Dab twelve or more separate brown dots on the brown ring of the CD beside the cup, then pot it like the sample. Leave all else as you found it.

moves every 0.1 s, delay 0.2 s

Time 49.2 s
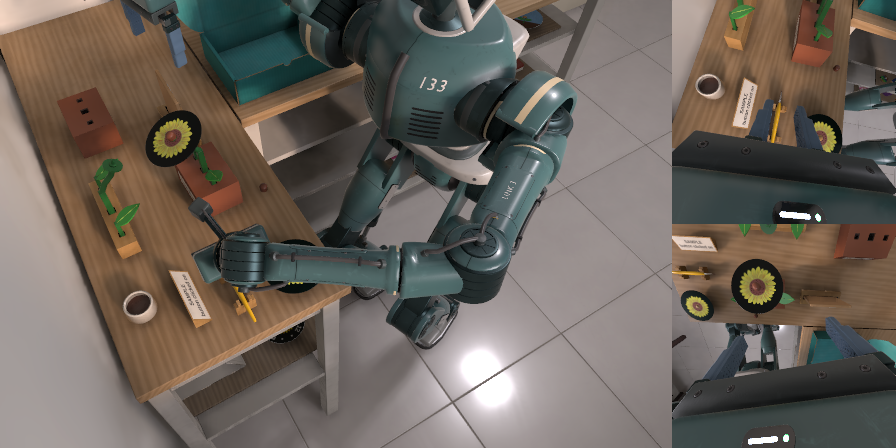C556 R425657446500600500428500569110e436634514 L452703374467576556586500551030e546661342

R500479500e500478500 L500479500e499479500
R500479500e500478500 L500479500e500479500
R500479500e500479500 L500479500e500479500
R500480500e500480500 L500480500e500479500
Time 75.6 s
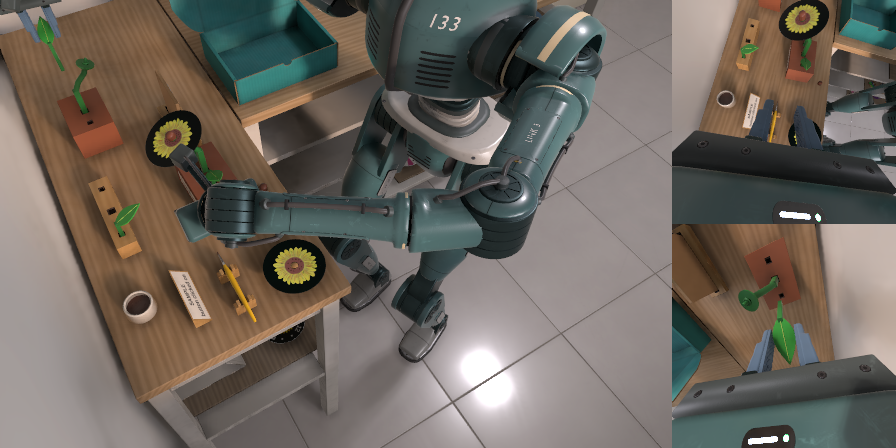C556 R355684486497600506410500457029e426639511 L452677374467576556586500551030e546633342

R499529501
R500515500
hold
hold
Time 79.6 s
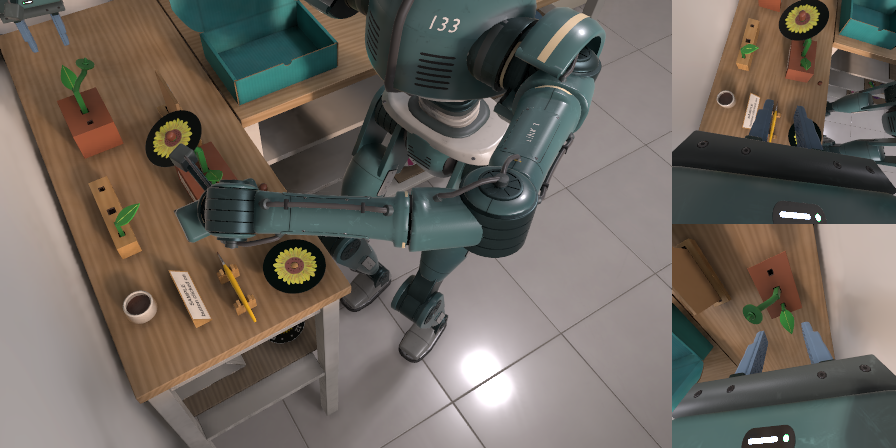C556 R357684481496600504408498461049e426639512 L452677374467576556586500551030e546633342

R520510463497519499500
R519512464497519500500
R519513464497519500500
R519513464497519500500e498503493
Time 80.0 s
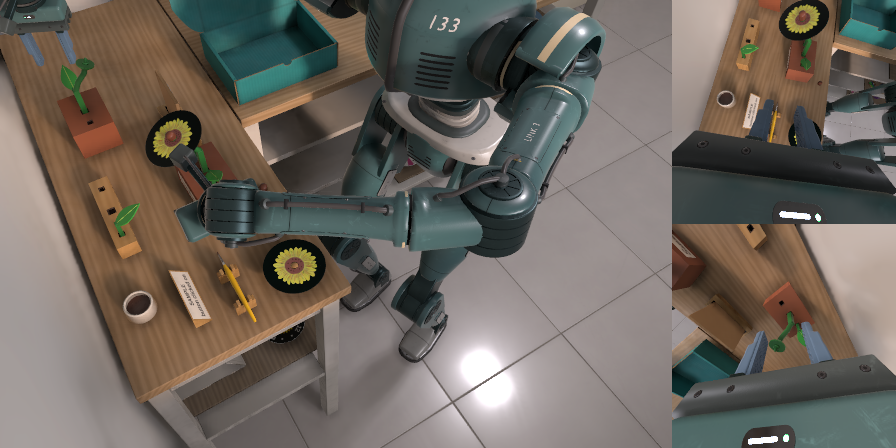C556 R366682465498600500401498490049e426640510 L452677374467576556586500551030e546633342

R519513464497519500500e497502491
R519513463497519500500e498503490
R519514464497519500500e497505488
R519513464497518501500
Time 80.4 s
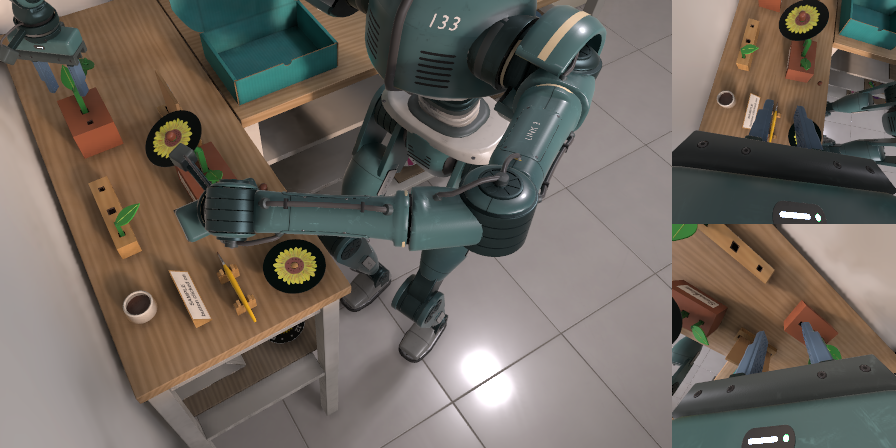C556 R374687449498600497401498517049e425642507 L452677374467576556586500551030e546633342

R518512465497518501500
R518512464497519501500
R518513464497519501500
R519513464497519501500
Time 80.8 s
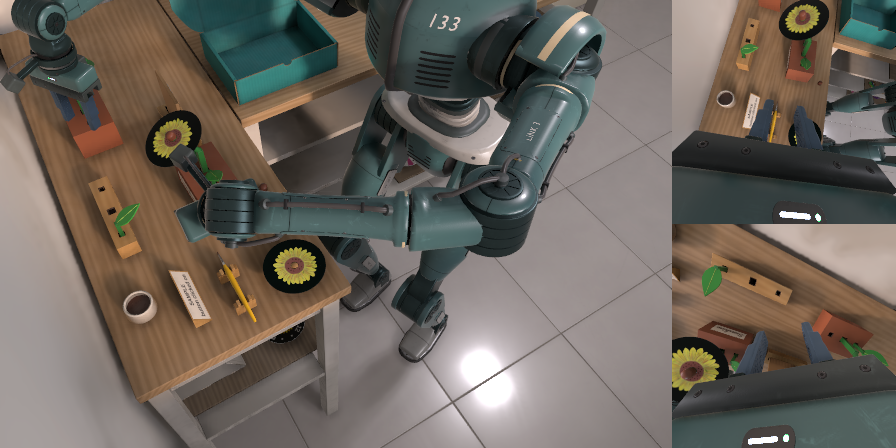C556 R382692436496600494408498539049e424644502 L452677374467576556586500551030e546633342

R519513464498519501500
R518514465498519502500e499502478
R518516465497518502500e499503475
R518518465497518502500
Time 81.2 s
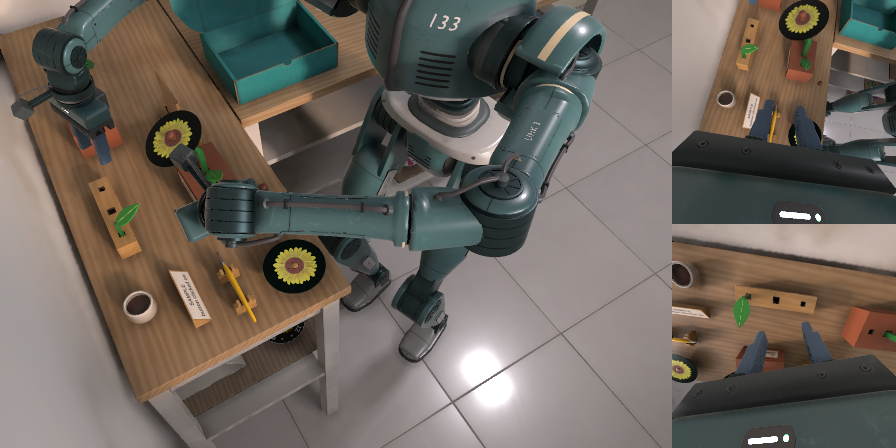C556 R390698420492599492424499565049e423647494 L452677374467576556586500551030e546633342

R517520468497517501500
R512521477498512501500
R507518486499508501500
R503511494
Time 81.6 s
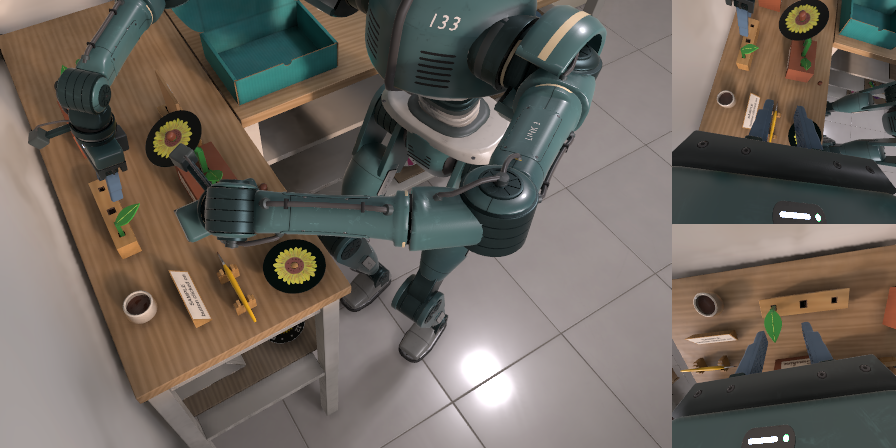C556 R398706406488599492443500582049e423650483 L452677374467576556586500551030e546633342

R501504498
hold
hold
hold
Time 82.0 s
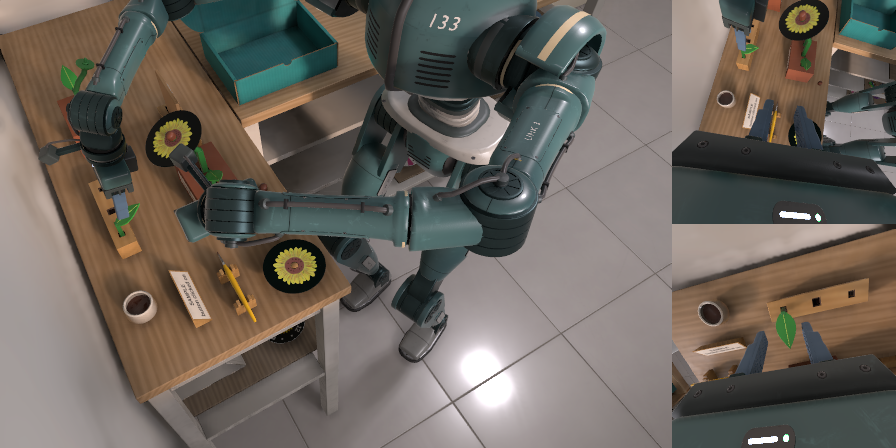C556 R400711402486599492450500586049e424652479 L452677374467576556586500551030e546633342

hold
R499512501500500499497
R499524501500500499496
R500530501500500500497
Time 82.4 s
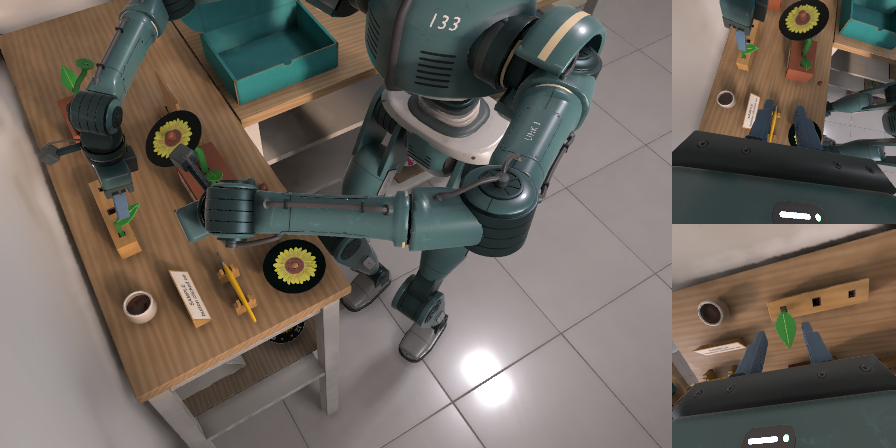C556 R400711402487599492449500586049e424652480 L452677374467576556586500551030e546633342

R500525500
R500515501500500500497
hold
hold
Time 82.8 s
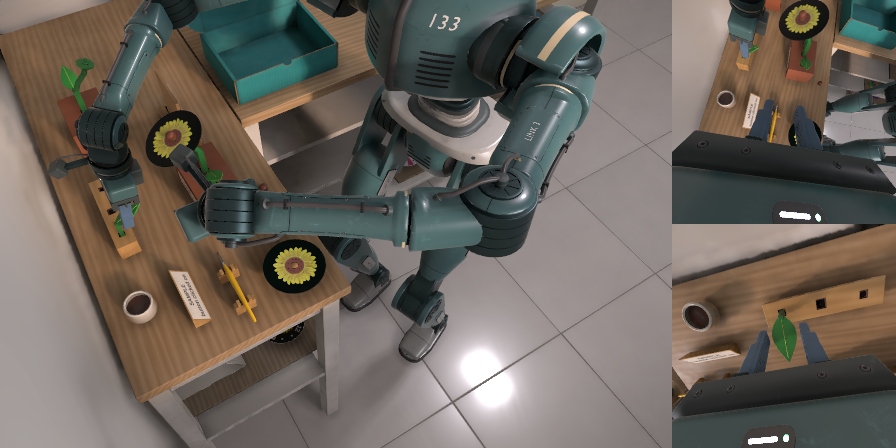C556 R400721402487599492450500586043e425657479 L452677374467576556586500551030e546633342

R500499499500500500497
hold
R500500500500500500497
hold
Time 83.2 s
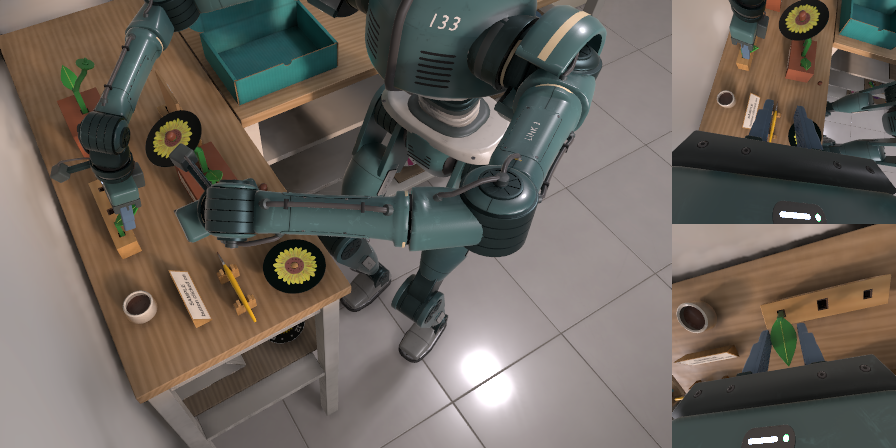C556 R400723402487599492450500586037e425657479 L452677374467576556586500551030e546633342

R500500500500500500497
hold
hold
R500500500500500500497
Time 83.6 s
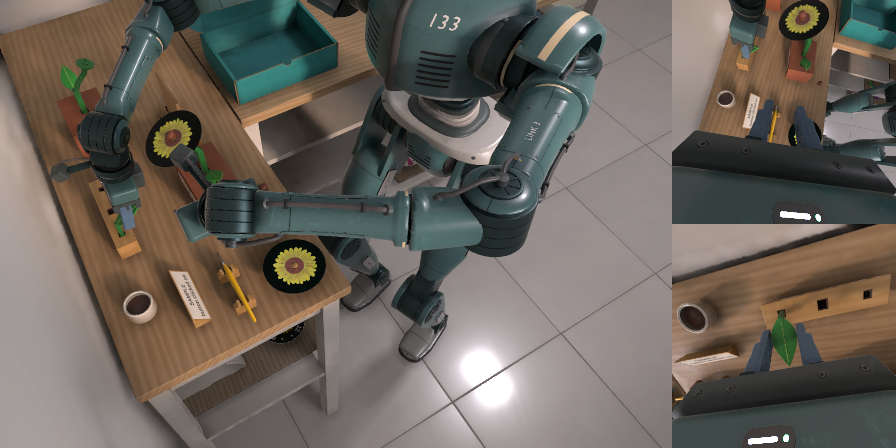C556 R400723402487599492450501586033e425657479 L452677374467576556586500551030e546633342

hold
hold
R500488500
R499474501500501500497
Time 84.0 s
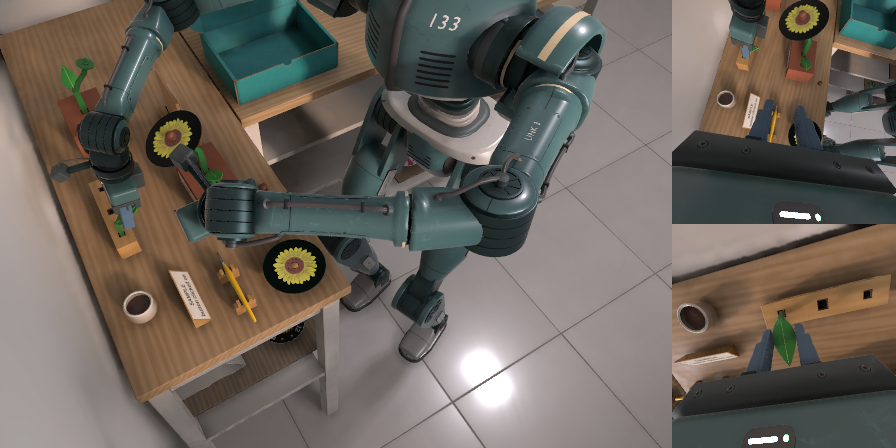C556 R400723402487599492450500586030e425657479 L452677374467576556586500551030e546633342

R497462505499504500496e496482507
R494459511500508500508
R490468518500513500500
R488481524500517500500
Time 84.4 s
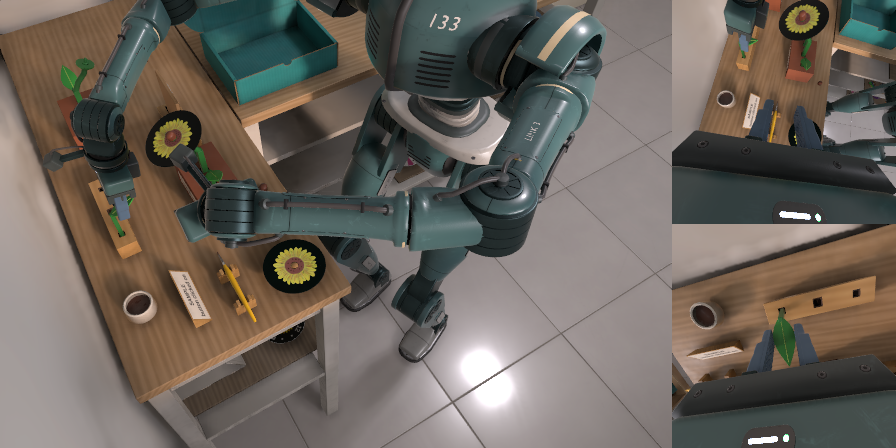C556 R399713403487599492451501587028e424653480 L452677374467576556586500551030e546633342

R486490527500520500500
R486494528500520499500
R486496527501520499500
R486497527501520500500
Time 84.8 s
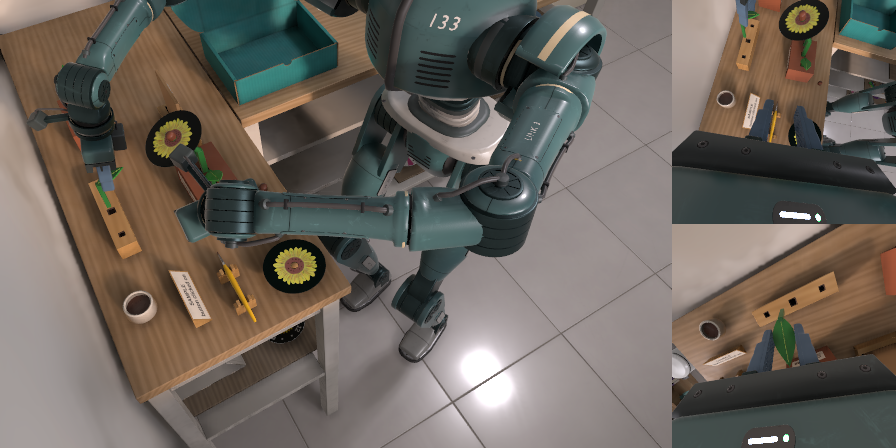C556 R395704412486599495473501596029e423649487 L452677374467576556586500551030e546633342

R486497527500520500500
R486498528500520500500
R486497528500520500500e501495515
R487497527500520500500
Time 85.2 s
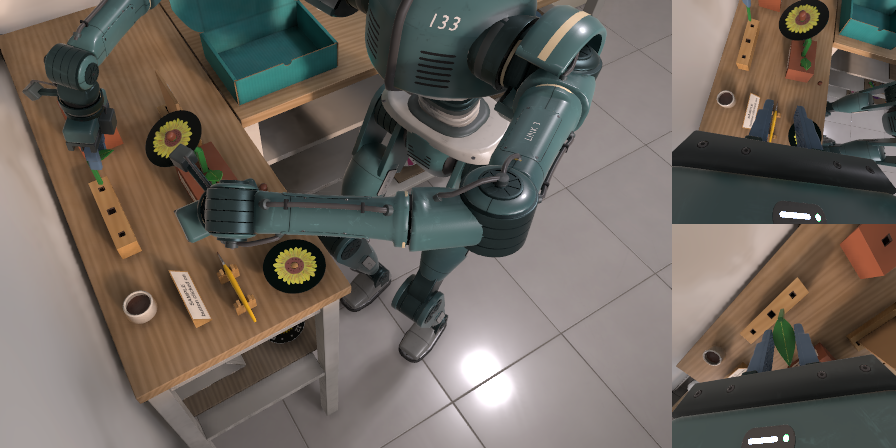C556 R389702423486599499501501600029e423649494 L452677374467576556586500551030e546633342

R487496527500520500500
R487496527500520500500
R486495527500520500500
R486495528500520500500
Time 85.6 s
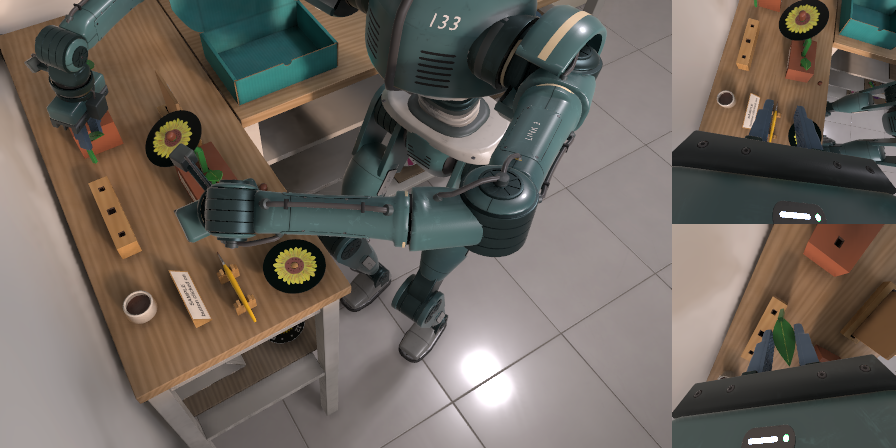C556 R383701435486599504530501595029e424647500 L452677374467576556586500551030e546633342

R487495528501519500500
R487495527500519500500
R486495526500520500500
R486497527500520500500
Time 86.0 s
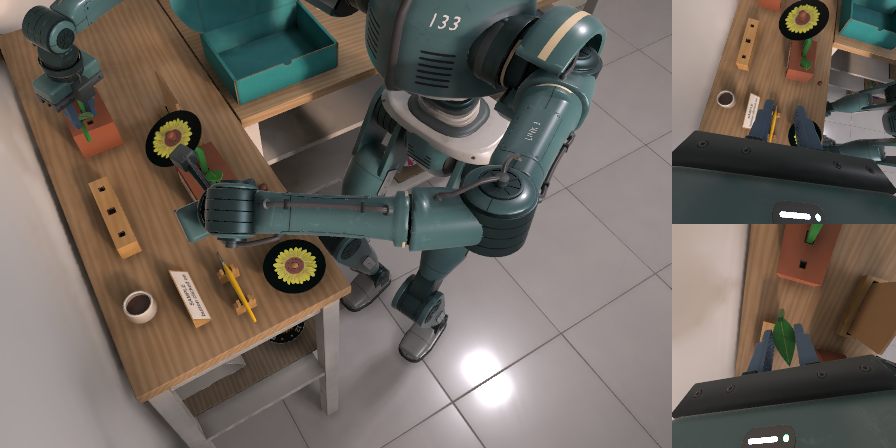C556 R377699446488599508556500583029e425647505 L452677374467576556586500551030e546633342

R487500527500519500500
R488504526500518500500
R491509519500514500500
R494512512500509500500
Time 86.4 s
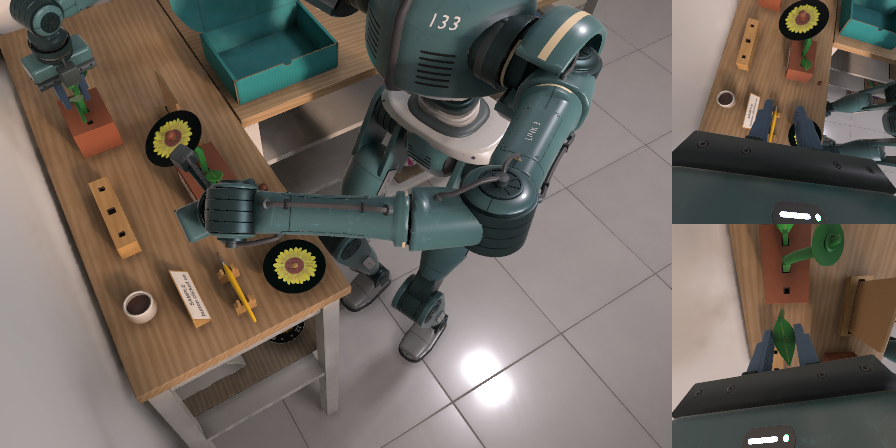C556 R372697456491599510575500566029e425646509 L452677374467576556586500551030e546633342

R497509505500504500500
hold
hold
hold
